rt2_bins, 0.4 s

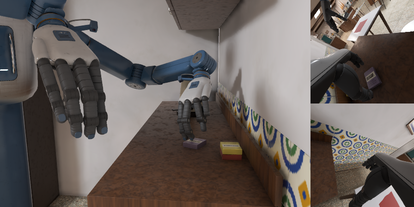R 677 128 200, 0 0 -100, 100 0 0, 136, tips 21 -15 175, 30 148 177, 6 149 178, -18 150 173, -40 147 146. L 537 605 61, 20 5 -98, -32 95 -1, 105, tips 22 -3 176, 34 -129 178, 9 -130 178, -14 -57 94, -31 -55 85. Camera 1183 -54 310, -79 59 -16, 60 80 -2

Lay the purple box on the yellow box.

0 128 128 128 128 128 128 0 128 128 128 128 128 128 128 128 128 128 128 128 128 128 128 120 127 119 128 128 123 58 128 128 128 128 128 128 128 128 128 128 128 128 128 128 128
